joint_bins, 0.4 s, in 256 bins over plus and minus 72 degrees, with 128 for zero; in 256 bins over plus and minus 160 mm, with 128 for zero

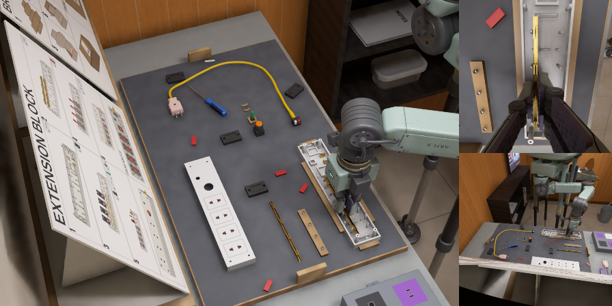R joints -120 92 80 119 82 97 66, 439 358 51, 1 -4 -100, -91 -41 0, 4. Torso joints 610. Base. Camera 588 1144 1124, 6 -64 -76, -100 -7 -2

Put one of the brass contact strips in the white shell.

127 127 129 129 129 127 128 0 128 128 128 128
